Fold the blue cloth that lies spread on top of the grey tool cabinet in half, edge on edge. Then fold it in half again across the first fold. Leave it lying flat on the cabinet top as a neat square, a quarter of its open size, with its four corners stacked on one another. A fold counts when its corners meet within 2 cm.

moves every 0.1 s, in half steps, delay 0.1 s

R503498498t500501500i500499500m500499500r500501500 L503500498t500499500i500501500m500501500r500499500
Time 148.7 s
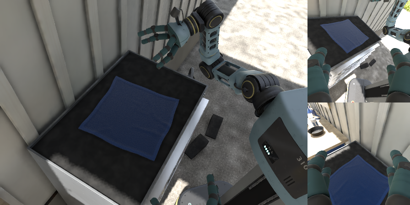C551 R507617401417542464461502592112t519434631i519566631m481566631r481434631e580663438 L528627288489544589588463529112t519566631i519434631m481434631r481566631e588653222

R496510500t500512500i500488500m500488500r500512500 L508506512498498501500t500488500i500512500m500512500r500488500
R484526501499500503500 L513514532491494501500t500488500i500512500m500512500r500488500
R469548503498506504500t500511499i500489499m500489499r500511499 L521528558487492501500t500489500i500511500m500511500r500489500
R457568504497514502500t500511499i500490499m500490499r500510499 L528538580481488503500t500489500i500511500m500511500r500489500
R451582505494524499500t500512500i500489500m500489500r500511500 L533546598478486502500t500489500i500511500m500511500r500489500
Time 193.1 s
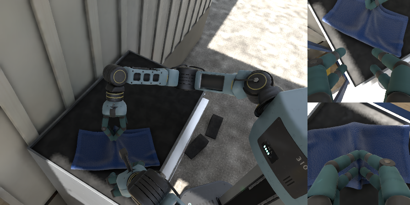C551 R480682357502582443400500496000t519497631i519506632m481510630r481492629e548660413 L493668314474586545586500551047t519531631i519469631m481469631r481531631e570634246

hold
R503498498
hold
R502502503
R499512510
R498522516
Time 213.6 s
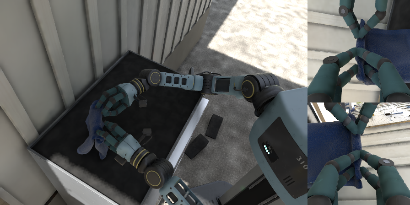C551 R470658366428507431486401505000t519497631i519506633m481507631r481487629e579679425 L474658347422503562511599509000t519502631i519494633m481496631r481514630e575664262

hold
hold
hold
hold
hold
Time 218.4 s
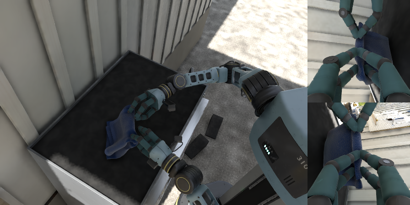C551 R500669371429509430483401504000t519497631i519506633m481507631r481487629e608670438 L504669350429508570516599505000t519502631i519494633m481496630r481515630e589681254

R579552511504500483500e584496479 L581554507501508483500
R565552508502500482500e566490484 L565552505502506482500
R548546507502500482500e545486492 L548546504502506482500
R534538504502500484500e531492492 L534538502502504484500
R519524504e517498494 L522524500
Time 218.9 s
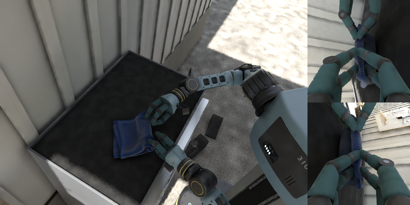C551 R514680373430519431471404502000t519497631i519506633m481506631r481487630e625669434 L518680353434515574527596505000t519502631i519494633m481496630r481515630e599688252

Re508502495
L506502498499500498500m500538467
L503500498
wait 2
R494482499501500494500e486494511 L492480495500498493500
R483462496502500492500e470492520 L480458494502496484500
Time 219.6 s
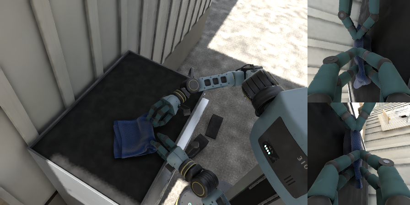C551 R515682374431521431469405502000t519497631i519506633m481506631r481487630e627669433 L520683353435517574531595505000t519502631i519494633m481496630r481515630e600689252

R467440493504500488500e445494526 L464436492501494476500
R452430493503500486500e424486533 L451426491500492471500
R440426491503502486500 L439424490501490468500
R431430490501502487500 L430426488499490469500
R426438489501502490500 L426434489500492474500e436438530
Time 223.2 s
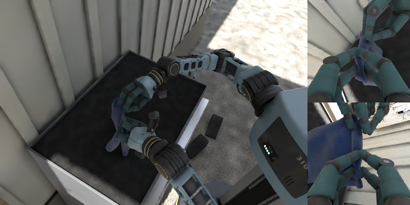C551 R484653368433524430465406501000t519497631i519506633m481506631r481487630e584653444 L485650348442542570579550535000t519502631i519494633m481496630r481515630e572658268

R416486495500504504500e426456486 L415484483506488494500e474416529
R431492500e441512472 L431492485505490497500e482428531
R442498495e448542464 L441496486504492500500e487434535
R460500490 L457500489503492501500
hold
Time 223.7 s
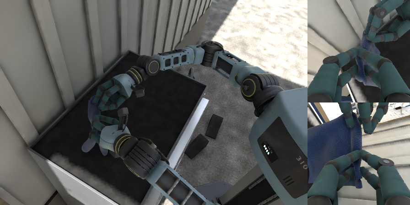C551 R467651366431522431468405502000t519497631i519506633m481506631r481487630e571651439 L468648345440542568579544543000t519502631i519494633m481496630r481515630e568643274

R494500494 L493500493
hold
hold
hold
hold
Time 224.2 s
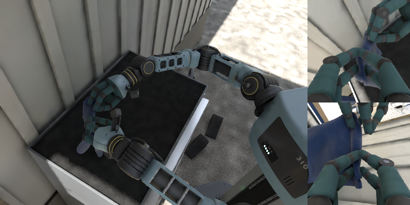C551 R465651365431522431468405502000t519497631i519506633m481506631r481487630e570652438 L466648344438541567578544544000t519502631i519494633m481496630r481515630e568642275

hold
hold
L508496497
hold
hold
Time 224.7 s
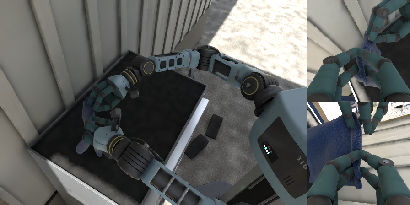C551 R464651366431522431468405502000t519497631i519506633m481506631r481487630e570652438 L466648344438541567578544544000t519502631i519494633m481496630r481515630e568642275

hold
hold
L505498497500500500500
hold
L505498497
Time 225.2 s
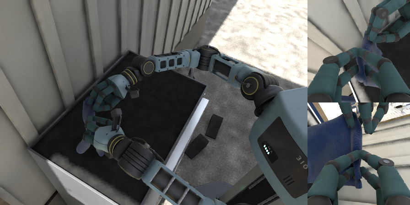C551 R464651366431522431468405502000t519497631i519506633m481506631r481487630e570652438 L466648345438541567578544544000t519502631i519494633m481496630r481515630e568642274

hold
hold
hold
hold
hold
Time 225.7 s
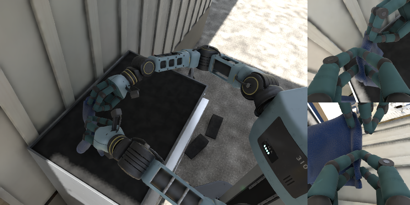C551 R464651366431522431468405502000t519497631i519506633m481506631r481487630e570652438 L466648344438541567578545544000t519502631i519494633m481496630r481515630e568642274

hold
hold
hold
hold
R527510504499498503500 L527512504497502502500
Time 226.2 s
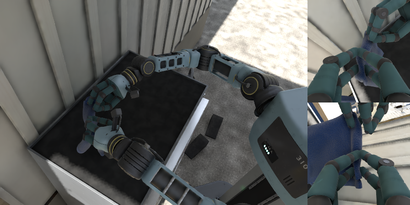C551 R464651366431522431468405502000t519497631i519506633m481506631r481487630e570652438 L466648344438541567578545544000t519502631i519494633m481496630r481515630e568642274

R551522512 L551524510493506504500
R577530517500496504500e569504529 L580532517491508504500
R593526518500496504500e581536519 L598528522491510501500
R601524523499494503500e594570506 L606526524490510499500
R602524529 L607524526491510497500
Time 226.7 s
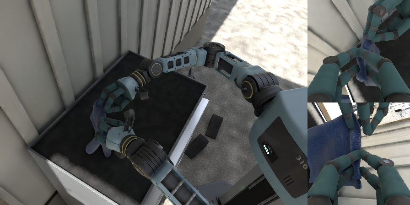C551 R474655368432521430469405502000t519497631i519506633m481506631r481487630e579652442 L476653347440543567578548539000t519502631i519494633m481496630r481515630e569651267

R601524530500496500500 L606524527491508497500
R601524530502496499500 L606526527491508497500
R599528528502496499500 L605530525491508497500
R597534525501496497500e602546470 L603536526489508498500e516534487
R593542523501494494500 L599544524489508498500e518536491
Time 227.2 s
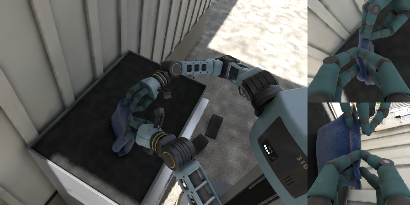C551 R495661374434521428469405501000t519497631i519506633m481506631r481487630e601667440 L498658353444549567581549532000t519502631i519494633m481496630r481515630e573659260

R589550523503494493500 L593552523490508499500e520538494
R581560522502494492500 L585562521491506501500
R571566518503496491500 L576568518491506504500
R556568513503498491500 L561570513492506505500
R543566511503498491500 L547566510493504507500
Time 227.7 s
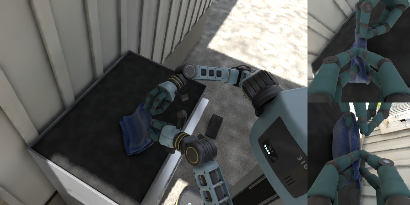C551 R514673379438525426464407498000t519497631i519506633m481506631r481487630e624673431 L518672359447553566582552524000t519502631i519494633m481496630r481515630e578669257

R529556508502498492500 L532558505494504506500
R520546506502498492500 L523546502
R511528502 L512528500
L506512498498500501500
L503502498
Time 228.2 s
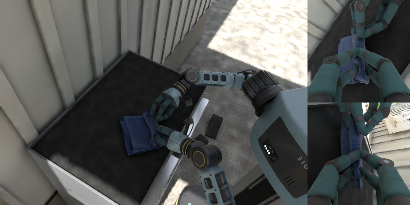C551 R519683381440529426460409497000t519497631i519506633m481506631r481487630e628674429 L523682361446553566581555521000t519502631i519494633m481496630r481515630e581673256

R503500501
hold
hold
R506498501 L504500500
R509498503499502503500 L507504500t500470478i500544461m500537468
R512498504499502506500 L510506501t500478485i500536473m500529478r500467481
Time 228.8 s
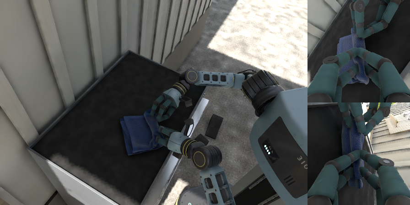C551 R519684381440530425459409497000t519497631i519506633m481506631r481487630e628674429 L524682361446553565580556521000t519502631i519494633m481496630r481515630e581673256

R514500503 L512506500t500495495i500515490m500510493r500482494
L511504498t500514500i500491498m500488501r500501501
R506500501499500503500 L509502499t500508500i500495499m500493501r500497501
R503498501 L509498499t500515501i500485500m500484500r500508501
L509492499t500511500m500486499r500509500
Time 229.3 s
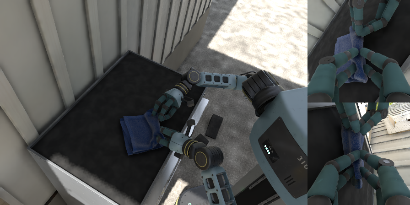C551 R521684382439527426462408498000t519497631i519506633m481506631r481487630e631675426 L525684361446553565580556520007t519512631i519489631m481487631r481515631e582674256

L511476498m500489499r500509499
L509458499502500499500m500497500r500503499e492492505
L495442503506496491500m500502500e484484520
L479438509509490485500r500499500e478474529
L477454508507490486500e466452510
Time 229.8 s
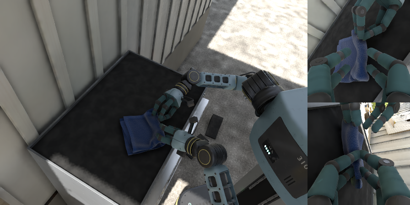C551 R521684382439527426462407498000t519497631i519506633m481506631r481487630e631675426 L526677362447554566582553522028t519522631i519479631m481477631r481523631e580672258

L487474506e460430486
Le458414468
L502496496502500499500e463406465
Le466396470
L494498499502500496500t500496500i500505500m500504500r500495500e470394484
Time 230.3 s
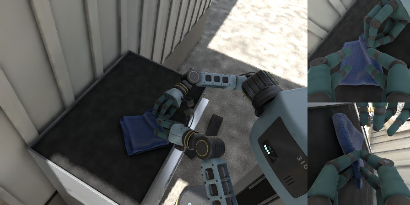C551 R521684382439527426462407498000t519497631i519506633m481506631r481487630e631675426 L523673363447555565583549527028t519522631i519478631m481478631r481522631e573659255

L469494508504494488500e477418505
L443490515509488480500t500496500i500505500m500504500r500495500e484450530
L427494523513484475500t500496500i500505500m500504500r500495500e488478548
L422502527514484474500t500496500i500505500m500504500r500495500
L422514527515482471500t500496500i500505500m500504500r500495500
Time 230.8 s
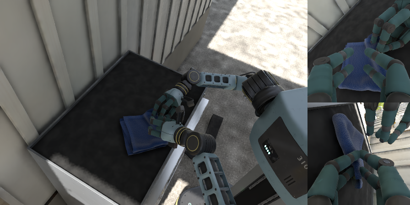C551 R521684382439527426462407498000t519497631i519506633m481506631r481487630e631675426 L515672365449557565586539533017t519517631i519484631m481482631r481517631e568644257

L426524526515482471500t500496500i500505500m500504500r500495500
L434536526515482471500t500496500i500505500m500504500r500495500
L443546525515482471500t500496500i500505500m500504500r500495500
L456554521516482473500t500496500i500505500m500504500r500495500
L472554516514482474500t500496500i500505500m500504500r500495500
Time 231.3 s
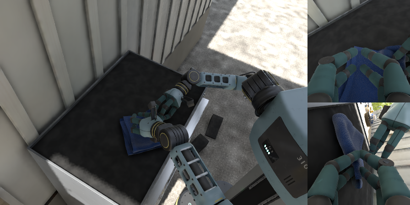C551 R521684382439527426462407498000t519497631i519506633m481506631r481487630e631675426 L500678371453560565587517547004t519511631i519491631m481488631r481509631e568646271

L488546508511486481500t500496500m500504500r500496500
L497532502507490486500t500495500m500504500
L502518499t500496500m500504500
Lt500497499i500506498m500504499r500495498
Lt500487493i500522488m500519490r500479489
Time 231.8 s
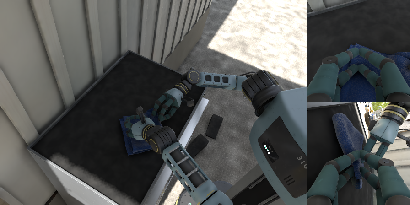C551 R521684382439527426462407498000t519497631i519506633m481506631r481487630e631675426 L495686373456562565583500556000t519507632i519493632m481492631r481506632e570650278

L504500500t500477485i500536474m500533477r500466475
Lt500471479i500542463m500540466r500459464
Li500542463m500540466
L501498497t500473481r500461465
L497500495
L493500493
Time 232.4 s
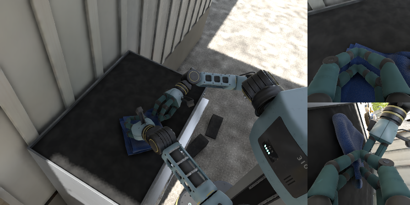C551 R521684382439527426462407498000t519497631i519506633m481506631r481487630e631675426 L495687373456562565583500556000t519504630i519495632m481494631r481503631e570650279

L490500492
L489498490
L492498491
L495498492
hold
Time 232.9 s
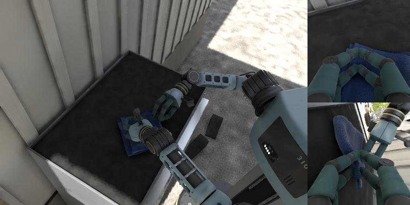C551 R521684382439527426462407498000t519497631i519506633m481506631r481487630e631675426 L493687371456562565583500556000t519504630i519495632m481494631r481503631e570650280

L501498497
hold
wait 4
L502498499
hold
hold
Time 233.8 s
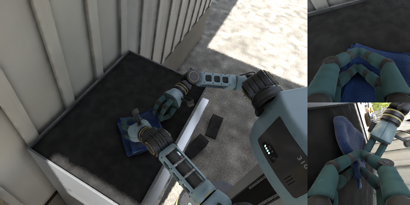C551 R521684382439527426462407498000t519497631i519506633m481506631r481487630e631675426 L492687371456562565583500556000t519504630i519495632m481494631r481503631e570650280

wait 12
L500498496
L497498495
L494498494
L494500494
hold
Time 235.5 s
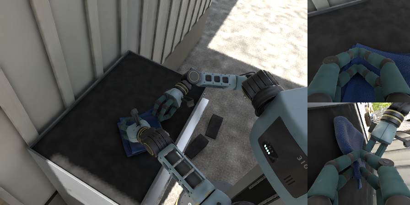C551 R521684382439527426462407498000t519497631i519506633m481506631r481487630e631675426 L491687371456562565583500556000t519504630i519495632m481494631r481503631e570649281

hold
hold
L502500499
L502504499
L501504497
hold
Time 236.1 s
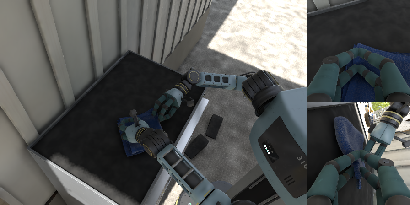C551 R521684382439527426462407498000t519497631i519506633m481506631r481487630e631675426 L491688370456562565583500556000t519504630i519495632m481494631r481503631e570649281

L500500496
L497500495
L497500495
L497498495
hold
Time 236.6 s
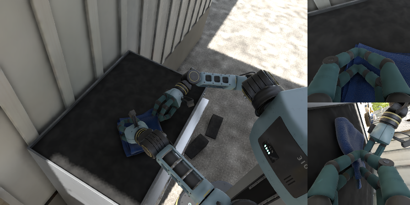C551 R521684382439527426462407498000t519497631i519506633m481506631r481487630e631675426 L490688370456562565583500556000t519504630i519495632m481494631r481503631e570650282

hold
hold
hold
R501500497504500483500
R501500497508500471500t500528479i500456460m500460466e472478535
R501496497508500471500t500520486i500465473m500469477r500532481
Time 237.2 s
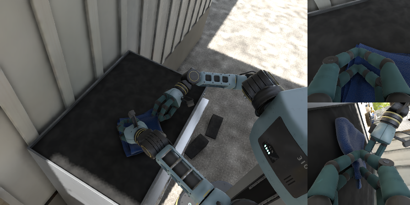C551 R521684382441532426456410496000t519497631i519506633m481506631r481487630e629673429 L489688370456562565583500556000t519504630i519495632m481494631r481503631e570649282

R502494499505500482500t500505495i500486490m500488492r500517494
R504490500t500485501i500511498m500512500r500496501
R508490502t500491501i500507499m500506500r500501501
R516488514499502498500t500482501i500518500m500516499r500488501
R522488526498504497500t500484500i500517500m500519498r500483500
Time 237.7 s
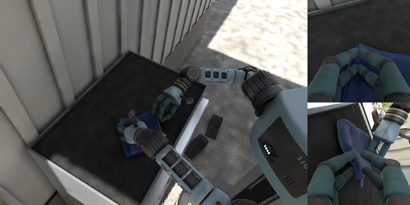C551 R521683382444539427449414494010t519487631i519512631m481515631r481485631e628671431 L489688370456562565583500556000t519504630i519495632m481494631r481503631e570649282

R523486535494512487500m500515499e525506479
R518486536490520478500m500506500r500493500e519512478
R511482536488526470500i500503500m500500501r500499500e511516481
R507482536485528467500e501514487
R503478538487530465500r500501500e496506498
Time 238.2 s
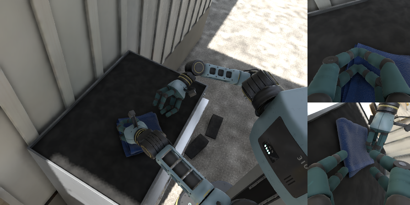C551 R525680389441543431438422505040t519472631i519527631m481529631r481471631e632673428 L489688370456562565583500556000t519504630i519495632m481494631r481503631e570649282

R501476538485530467500m500499500r500501500e489504502
R496474538488530467500e481504508
R492474539487530468500e477498515
R489472538488530467500
R486470538487528468500
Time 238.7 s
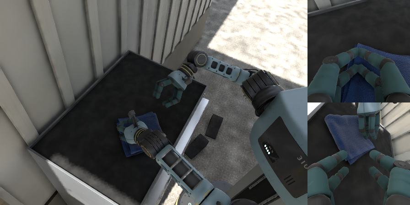C551 R524676398439552440424441527040t519472631i519528631m481528631r481471631e630674428 L489688370456562565583500556000t519504630i519495632m481494631r481503631e570649282

R485470536485528467500
R483470537485530467500
R482468535488530467500
R481466536488530467500
R478466536487530468500e450472533
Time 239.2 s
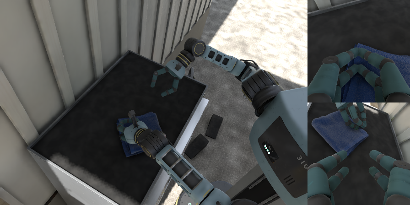C551 R519669407441562448420467551040t519472631i519528631m481528631r481472631e621666437 L489688370456562565583500556000t519504630i519495632m481494631r481503631e570649282

R478464536487530468500e444478527
R475464535487530468500e441476526
R477464534488530467500
R476464532488528467500
R478466529489526472500
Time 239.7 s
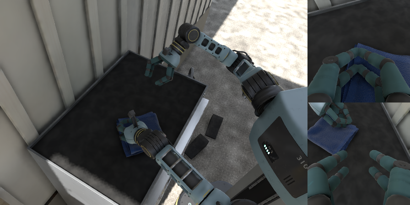C551 R514663415447571453427490568040t519472631i519528631m481528631r481472631e612662442 L489688370456562565583500556000t519504630i519495632m481494631r481503631e570649282

R485476517492518481500
hold
hold
hold
hold
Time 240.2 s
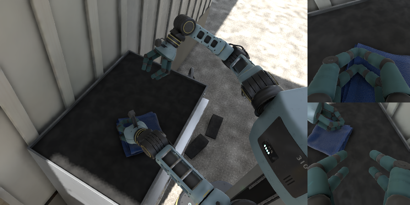C551 R512659418450574456434500575040t519472631i519528631m481528631r481472631e605656445 L489688370456562565583500556000t519504630i519495632m481494631r481503631e570650282

L504500495
L505500492
L506500491
L506498491
hold
hold
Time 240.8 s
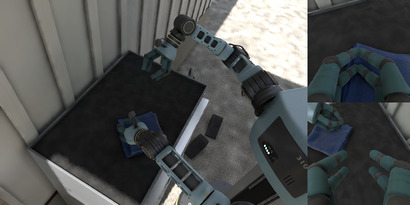C551 R512659418450574456434500575040t519472631i519528631m481528631r481472631e606656445 L490688369456562565583500556000t519504630i519495632m481494631r481503631e570650280

hold
L504480495
L506460491
L513434480
L520418465
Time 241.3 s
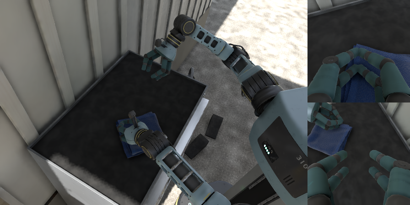C551 R511659418450574456434500575040t519472631i519528631m481528631r481472631e606656445 L490686368456562565583500556000t519504630i519495632m481494631r481503631e570649279

L531414444
L540418429
L544430421t500474481i500540463m500539466r500462465
L544444424t500479485i500535471m500533474r500468473
L539458434t500485490i500527480m500525482r500475482
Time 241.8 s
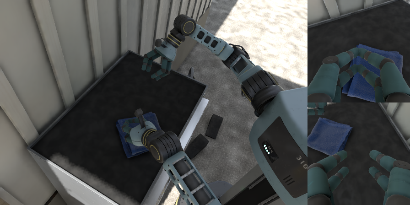C551 R512659418450574455434500575040t519472631i519528631m481528631r481472631e606656445 L496669357455561565583501556000t519504630i519495632m481494631r481503631e568643261

L532468446t500491494i500518488m500517489r500484489
L520480465t500497498i500508495m500507496r500493495
Lt500501500i500502499m500501499r500500499
Li500501499m500501499
Lm500501499r500499499
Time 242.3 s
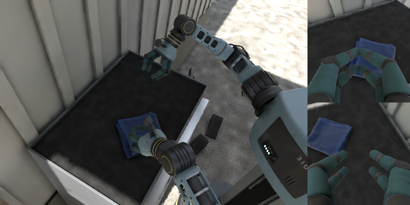C551 R512659418450574456434500575040t519472631i519528631m481528631r481472631e606656445 L501663347455562565583500556000t519507630i519495631m481492630r481505630e570642249

hold
hold
R487504484499502498500 Lt500502501i500498501m500498501r500503501
R471514466497504495500
R448526446495508492500 Lm500499501r500502501
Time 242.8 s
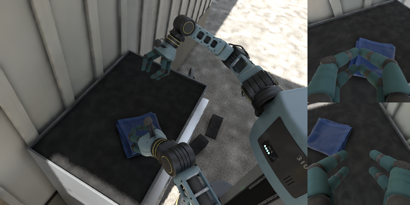C551 R510660416450575456434501575040t519472631i519528631m481528631r481472631e604655445 L501663347456562565583500556000t519509631i519493631m481491631r481507631e570642249

R434534428493510490500 Lt500499500m500501500r500500501
R425542418492512488500 Li500501500m500502500r500499500
R423548411492514488500 Lt500502500i500500499m500499500r500501500
R424554409491516487500 Lt500492495i500517491m500515492r500484491
R427560409490516488500 Lt500480488i500531478m500530479r500470478
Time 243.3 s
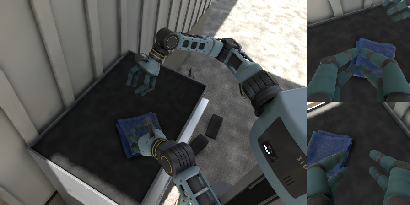C551 R496668401454577455441510580040t519472631i519528631m481528631r481472631e594648447 L501663347456562565583500556000t519509630i519493631m481491631r481507631e570642249

R436562413489516486500 Lt500474482i500537468m500537469r500463468
R445562419489516486500 Lt500480488i500530477m500530478r500471477
R460556428491516487500 Lt500487492i500522484m500521485r500479485
R474548438491514489500 Lt500493496i500513491m500513492r500487492
R490538452492512491500 Lt500500499i500504498m500503498r500497498
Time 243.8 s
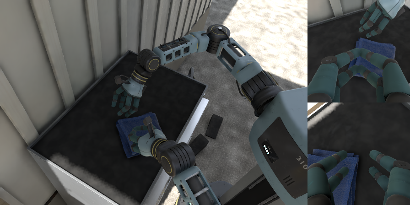C551 R483682383458579455452522585040t519472631i519528631m481528631r481472631e576632444 L501663347456562565583500556000t519507628i519497629m481494629r481504629e570642249

R498526463493510493500e466472481 Lt500504502i500497501m500497501r500503501
R503514475e477478486 Lt500503501
R504504481
R507500486 Lt500489495i500515491m500515492r500485491
R507498488 Lt500478488i500530478m500530479r500470478
